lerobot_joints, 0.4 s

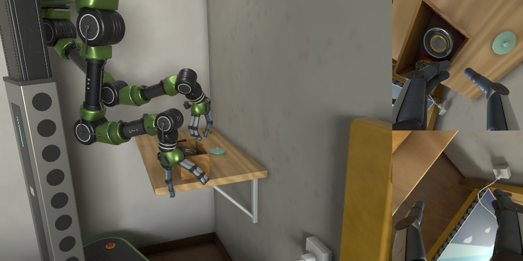R joints 65 -22 127 0 -115 0, 202 -484 21, 22 -46 -86, 36 -79 50, 126, tips 0 -75 146, 12 74 147, -12 74 147. L joints -66 41 64 -37 -90 -114, 405 -334 130, 0 0 -100, 100 9 0, 27, tips 0 22 145, 12 -22 147, -12 -22 147. Torso joints 576. Base. Camera -424 -1310 515, 61 74 -27, 76 -64 -5
{"right_j1.pos": 65.4, "right_j2.pos": -21.6, "right_j3.pos": 127.2, "right_j4.pos": 0.3, "right_j5.pos": -115.2, "right_j6.pos": -0.2, "right_grip.pos": 100, "right_thumb_x.pos": 0.0, "right_thumb_y.pos": -74.9, "right_thumb_z.pos": 145.6, "right_index_x.pos": 11.5, "right_index_y.pos": 73.7, "right_index_z.pos": 146.7, "right_middle_x.pos": -11.5, "right_middle_y.pos": 73.7, "right_middle_z.pos": 146.7, "left_j1.pos": -65.6, "left_j2.pos": 41.0, "left_j3.pos": 64.3, "left_j4.pos": -37.2, "left_j5.pos": -90.1, "left_j6.pos": -114.5, "left_grip.pos": 21, "left_thumb_x.pos": 0.0, "left_thumb_y.pos": 21.7, "left_thumb_z.pos": 145.4, "left_index_x.pos": 11.5, "left_index_y.pos": -21.7, "left_index_z.pos": 146.5, "left_middle_x.pos": -11.5, "left_middle_y.pos": -22.3, "left_middle_z.pos": 146.6, "t1.pos": 575.8, "forward.pos": 0.0, "left.pos": 0.0, "turn_left.pos": 0.0}

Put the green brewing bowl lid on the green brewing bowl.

{"right_j1.pos": 65.5, "right_j2.pos": -21.6, "right_j3.pos": 127.1, "right_j4.pos": 0.3, "right_j5.pos": -115.2, "right_j6.pos": -0.2, "right_grip.pos": 100, "right_thumb_x.pos": 0.0, "right_thumb_y.pos": -74.8, "right_thumb_z.pos": 145.6, "right_index_x.pos": 11.5, "right_index_y.pos": 73.6, "right_index_z.pos": 146.8, "right_middle_x.pos": -11.5, "right_middle_y.pos": 73.6, "right_middle_z.pos": 146.8, "left_j1.pos": -54.8, "left_j2.pos": 41.4, "left_j3.pos": 61.9, "left_j4.pos": -31.9, "left_j5.pos": -78.3, "left_j6.pos": -127.3, "left_grip.pos": 17, "left_thumb_x.pos": 0.0, "left_thumb_y.pos": 18.4, "left_thumb_z.pos": 144.9, "left_index_x.pos": 11.5, "left_index_y.pos": -18.4, "left_index_z.pos": 146.0, "left_middle_x.pos": -11.5, "left_middle_y.pos": -19.4, "left_middle_z.pos": 146.1, "t1.pos": 575.8, "forward.pos": 0.2, "left.pos": 0.1, "turn_left.pos": 0.0}
